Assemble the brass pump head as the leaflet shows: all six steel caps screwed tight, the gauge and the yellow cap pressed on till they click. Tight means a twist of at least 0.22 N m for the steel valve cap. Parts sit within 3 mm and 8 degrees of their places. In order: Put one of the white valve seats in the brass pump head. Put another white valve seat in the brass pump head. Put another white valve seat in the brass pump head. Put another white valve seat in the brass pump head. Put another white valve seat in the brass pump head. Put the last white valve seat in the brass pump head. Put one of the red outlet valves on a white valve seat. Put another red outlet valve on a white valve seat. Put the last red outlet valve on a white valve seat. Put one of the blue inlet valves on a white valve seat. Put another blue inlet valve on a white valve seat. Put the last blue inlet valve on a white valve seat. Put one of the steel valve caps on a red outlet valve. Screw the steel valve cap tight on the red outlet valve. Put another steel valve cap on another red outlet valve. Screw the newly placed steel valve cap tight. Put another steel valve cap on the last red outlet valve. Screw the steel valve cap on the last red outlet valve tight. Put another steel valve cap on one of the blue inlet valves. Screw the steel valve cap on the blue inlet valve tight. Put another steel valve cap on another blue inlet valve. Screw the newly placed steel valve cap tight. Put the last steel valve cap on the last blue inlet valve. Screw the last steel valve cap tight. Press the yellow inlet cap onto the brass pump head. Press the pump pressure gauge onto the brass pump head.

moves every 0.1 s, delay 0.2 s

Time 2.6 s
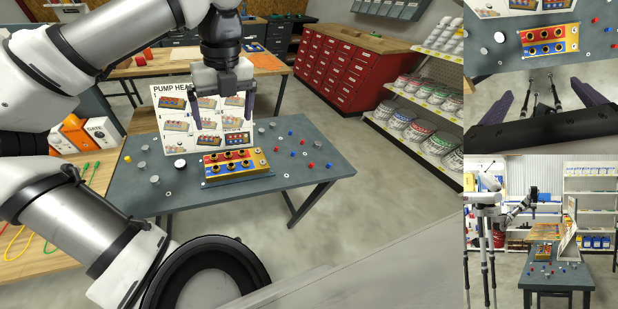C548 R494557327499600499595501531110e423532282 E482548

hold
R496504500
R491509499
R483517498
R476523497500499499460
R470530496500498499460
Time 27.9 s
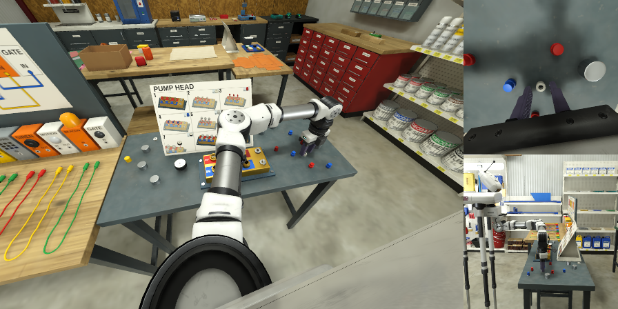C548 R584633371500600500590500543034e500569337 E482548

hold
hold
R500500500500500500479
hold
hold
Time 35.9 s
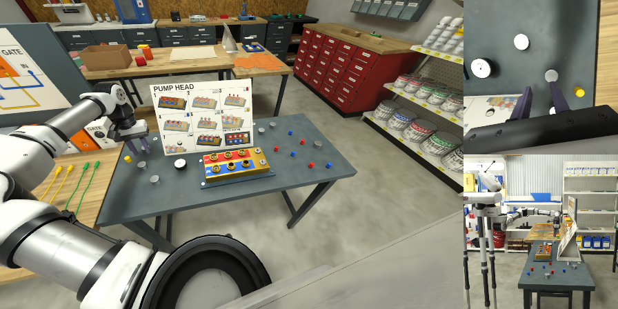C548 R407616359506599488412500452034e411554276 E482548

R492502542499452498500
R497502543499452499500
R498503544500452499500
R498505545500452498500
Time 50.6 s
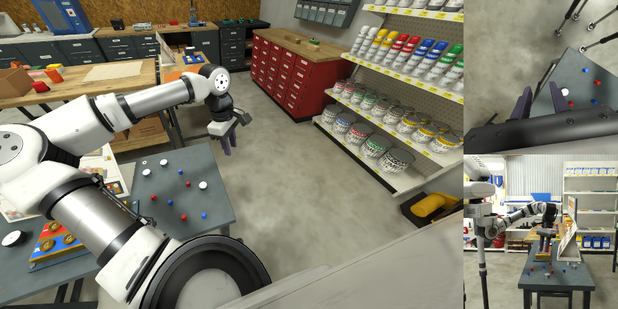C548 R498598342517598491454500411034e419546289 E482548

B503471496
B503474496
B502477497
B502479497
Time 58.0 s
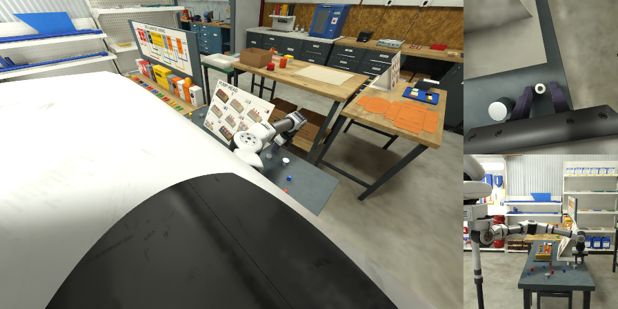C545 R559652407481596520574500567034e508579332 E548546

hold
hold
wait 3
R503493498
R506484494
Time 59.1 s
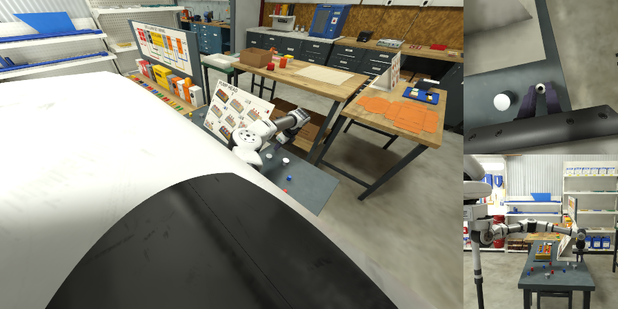C545 R561644404481596521574500567018e504572332 E548546

R463483468
R458490468
R455493471e450492482
R454494474
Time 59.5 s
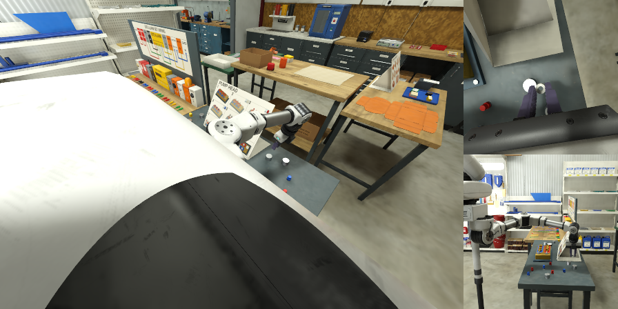C545 R549634391481596522575499567018e484564327 E548546

R452494478
R450494481
R448494486
R447494490
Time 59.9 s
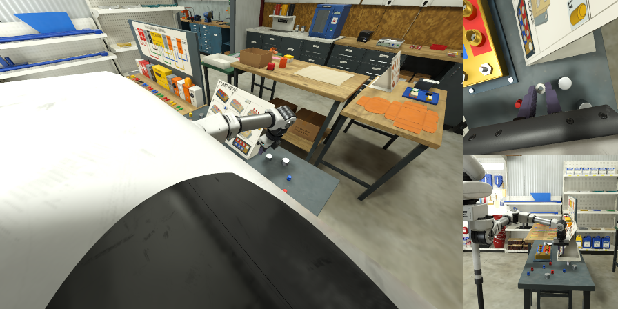C545 R530632381482596521575499567018e464561317 E548546

R447494495
R447494498
R447494500
R448494501
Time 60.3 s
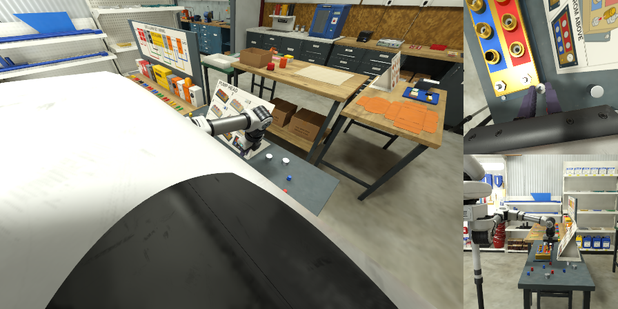C545 R507629377482596521574500567018e450558304 E548546

R453495502
R460498502
R472503502
R483507501
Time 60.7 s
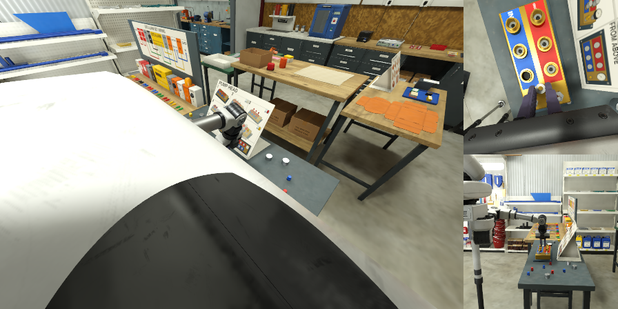C545 R487627378482596521575500567018e441558295 E548546

R493506500
R498502500
hold
hold
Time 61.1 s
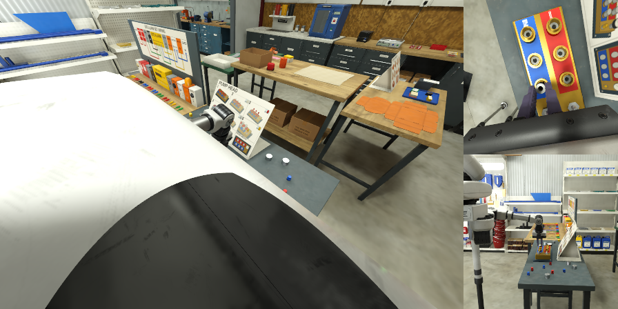C545 R480629378482596521574500567018e440559293 E548546

R501504499
R502507498
R501508499
R500507500
R500506500
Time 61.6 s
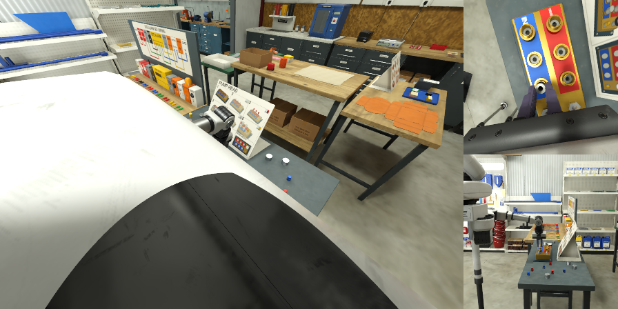C545 R481631378482596521574500567018e439560293 E548546

R500506500
R500506500
R500506500
R500504500
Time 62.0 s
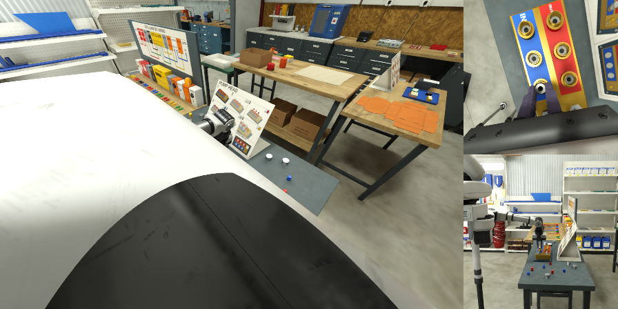C545 R481634378482596521574500567018e439561293 E548546

R500503500500500500516
hold
hold
hold
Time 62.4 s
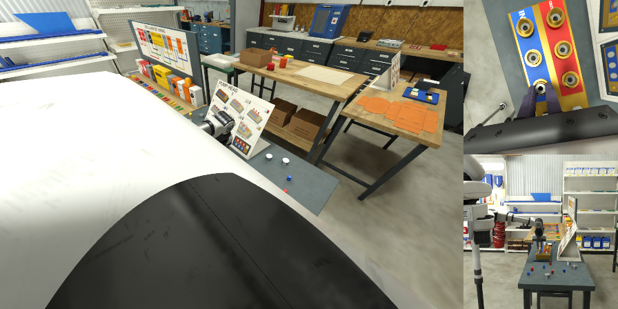C545 R481635378482596521574500567026e439561294 E548546

hold
hold
hold
R501492499
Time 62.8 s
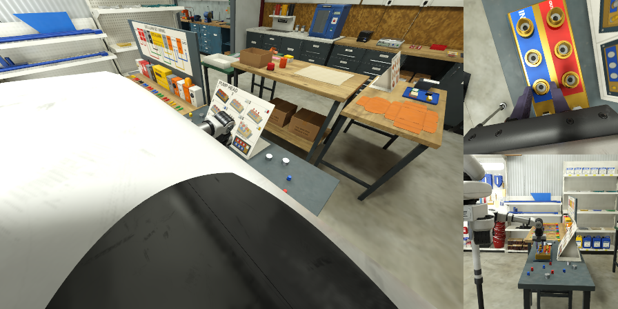C545 R481635378482596521574500567034e439562293 E548546

R505485498e500496499
R518485494498500498500
R532491490496500496500
R544497486495500496500
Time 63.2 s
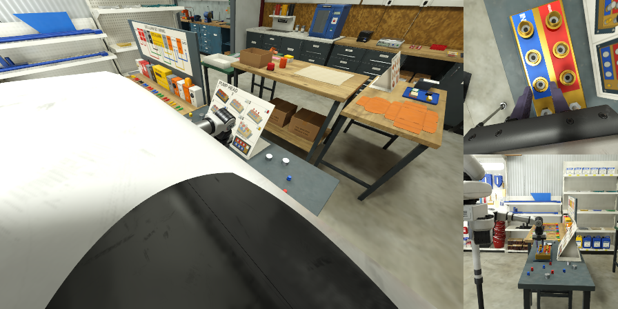C545 R484631376483597520574500567034e440561294 E548546

R550501484494500495500
R552503483494500494500
R552504483494500494500
R552505483494501495500
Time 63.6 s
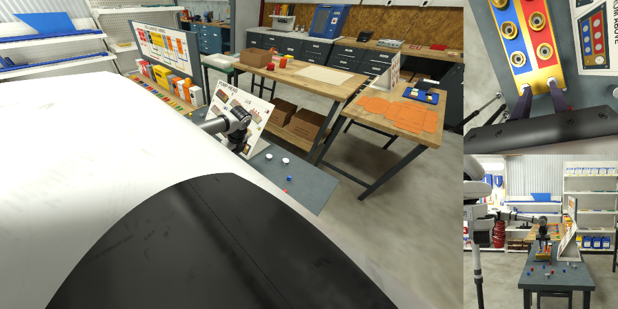C545 R504630370490599512574500567034e445561301 E548546

R550508483493500495500
R541516486494500495500
R530523490495500495500
R517523495
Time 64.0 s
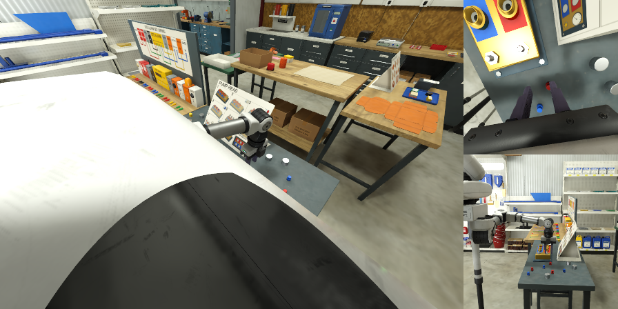C545 R524634363497600503575500567034e453564309 E548546

R506518498499500498500
R501510499
hold
hold
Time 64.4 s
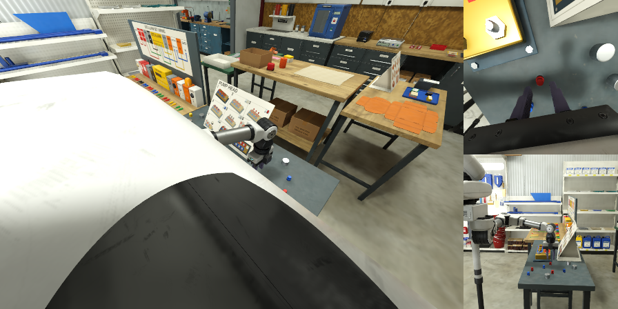C545 R529642361500600500574500567034e455569311 E548546

hold
R499505501
R498511501
R499514500
R499515500
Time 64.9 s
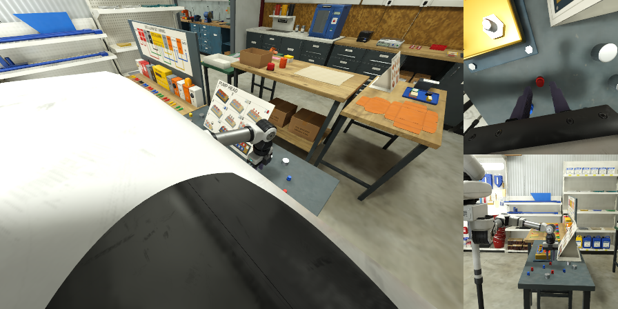C545 R528644362500600501575500567034e454570311 E548546

R500512500
R500509500
hold
hold
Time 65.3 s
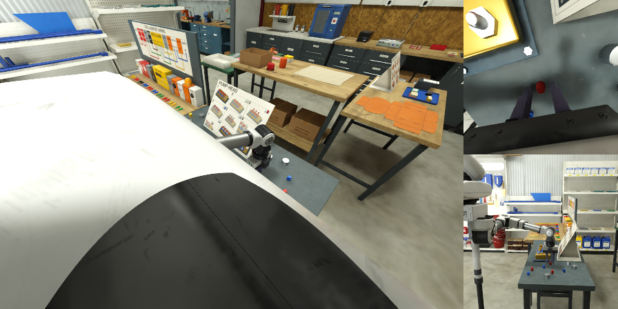C545 R528649362500600500575500567034e455573312 E548546

R500500500500500500476
hold
hold
hold
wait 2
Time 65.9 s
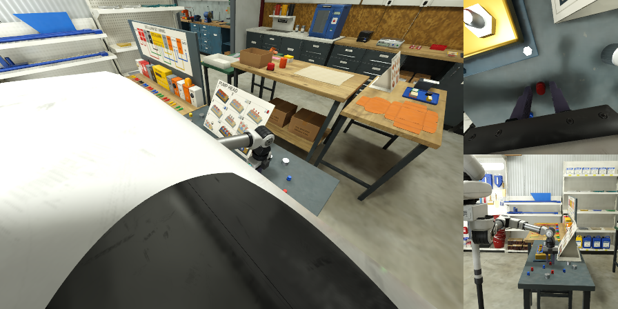C545 R528649362500600500575500567030e455573312 E548546

hold
hold
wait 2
R500491500
R499480501
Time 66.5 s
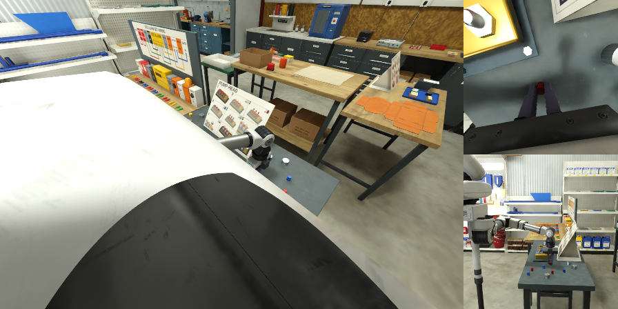C545 R528649362500600500575500567016e455573312 E548546

R494468505
R488462510
R477463519
R468469527
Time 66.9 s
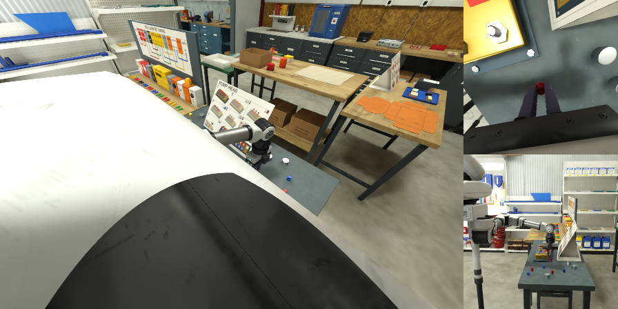C545 R525638364500600501575500567016e453567310 E548546

R461478532
R457487535
R456494536
R456497537
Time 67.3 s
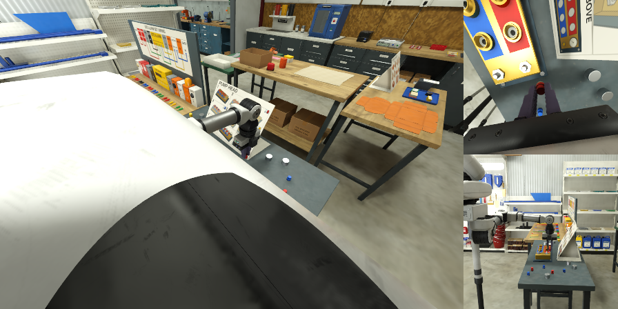C545 R510628377500600500575500567016e452564308 E548546

R456499537
R456499537
R456499536
R457498536
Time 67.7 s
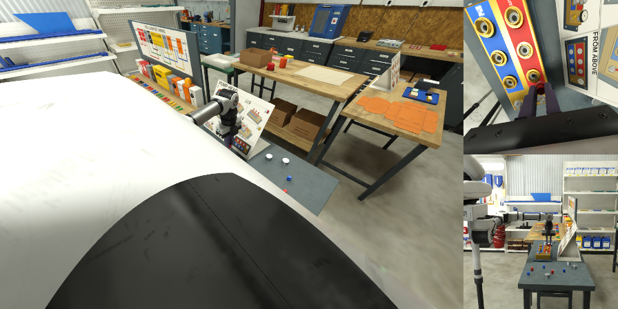C545 R491627392501600500575500567016e454566310 E548546

R460499534
R465502529
R475507520
R485509512
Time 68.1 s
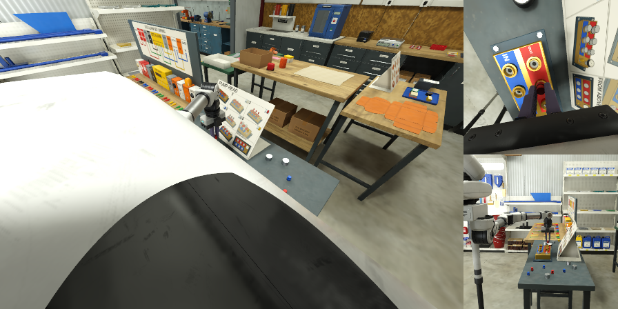C545 R474626406501600500575499567016e462568317 E548546

R494506506
hold
hold
hold
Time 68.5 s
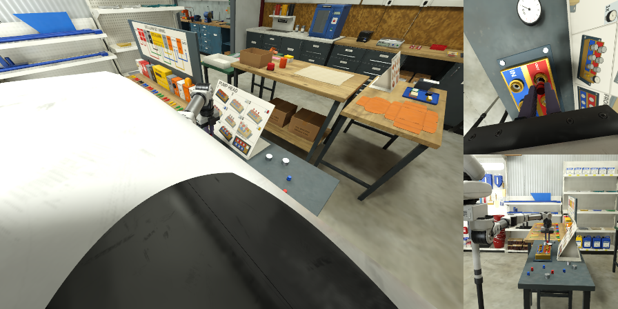C545 R471629410500600500575500567016e466570319 E548546

R499504501
R499507501
R500508501
R500507500
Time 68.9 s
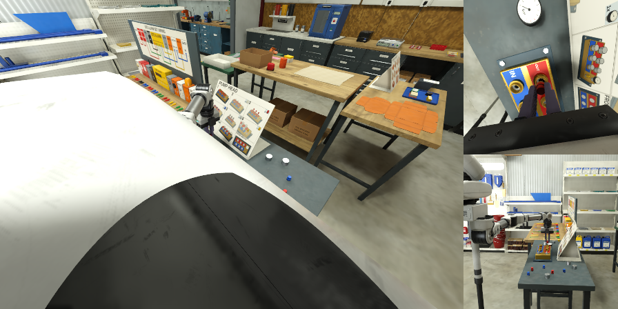C545 R470630410500600500575500567016e466571319 E548546

R500507500
R499507500
R500507500
R500507500
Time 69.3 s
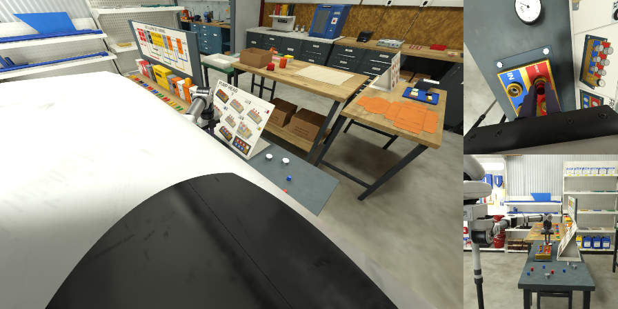C545 R470633410500600500575500567016e466572319 E548546

R500505500
R500503500500500500518
hold
hold
